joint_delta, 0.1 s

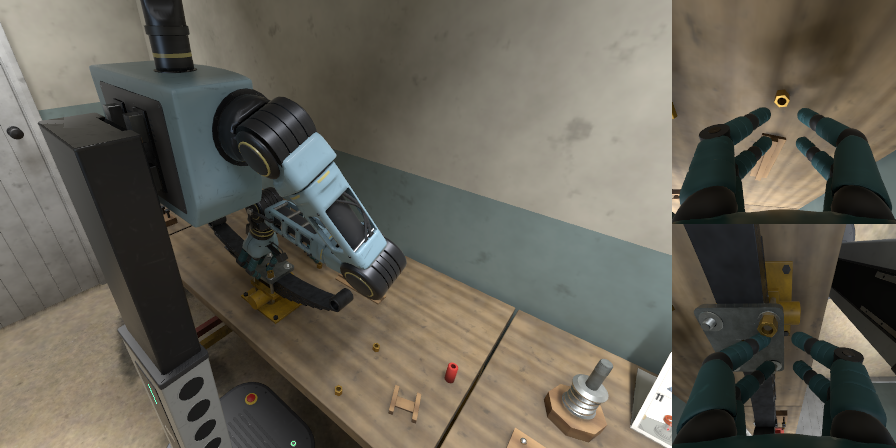R joints 23 33 -89 131 -157 83 92, 165 -1 153, 0 26 -97, -100 -1 0, 21, tips 18 -21 132, 19 16 130, -19 18 131, -19 -18 131. L joints 62 14 -113 74 -112 42 90, 421 -3 51, 7 -24 -97, 95 30 0, 27, tips 18 22 131, 19 -22 131, -19 -22 131, -19 22 131. Torso joints 890. Base. Camera -245 -627 740, 64 56 -52, 66 -75 2

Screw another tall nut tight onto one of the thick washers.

R507529512508519486486499t501503499i500503501m500500500r500500500 L500497500497501501500501t500500500i500500500m500500500r500500500
